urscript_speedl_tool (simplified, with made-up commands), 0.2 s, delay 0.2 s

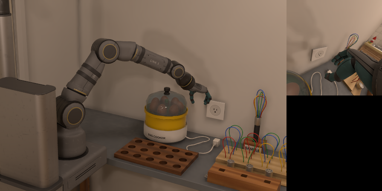R 260 659 1815, 7 92 40, 100 -6 -4, 39, tips 13 13 105, 18 65 106, 4 65 106. Base. Camera 1701, 1 33 94, 100 -3 0

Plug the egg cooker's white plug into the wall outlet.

speedl(in_tool([-0.047, 0.066, 0.039, -0.15, 0.31, 0.64]), a=5)
rq_move(130)
set_thumb([0.000, 0.000, 0.000])
set_index([0.000, 0.000, 0.000])
set_middle([0.000, 0.000, 0.000])
set_base([0.000, 0.000, 0.00])
